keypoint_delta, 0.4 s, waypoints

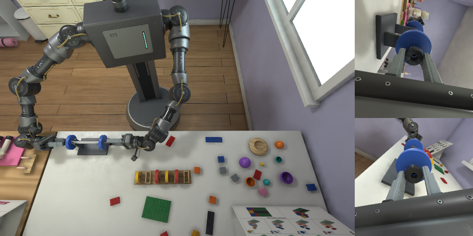R -632 867 292, 100 0 -1, -1 -71 -71, 35. L -377 867 290, -100 0 1, 0 -100 0, 34. Base. Camera 1692, -2 90 45, 100 2 0

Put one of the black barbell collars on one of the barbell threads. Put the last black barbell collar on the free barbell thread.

R502500499500469480500529521 L499501500500511515499486487 B500500500
